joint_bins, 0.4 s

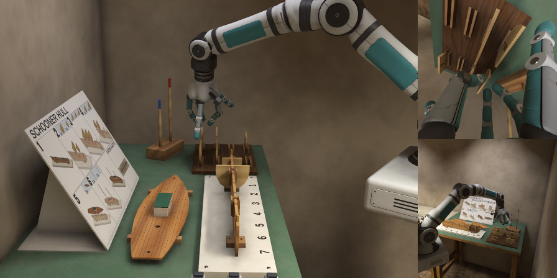R joints -9 42 68 -17 64 7, 753 50 139, 16 -24 -96, 98 16 13, 19, tips 0 -17 147, 110 -36 132, 10 15 147, -10 14 146, -111 -36 131. Torso joints 574. Base. Camera -173 1214 517, 59 -76 -28, -79 -62 1

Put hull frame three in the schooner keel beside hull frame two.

130 137 118 113 122 78 31 128 128 128 128 128 128 128 128 128 128 128 128 128 128 128 128 128 128 128
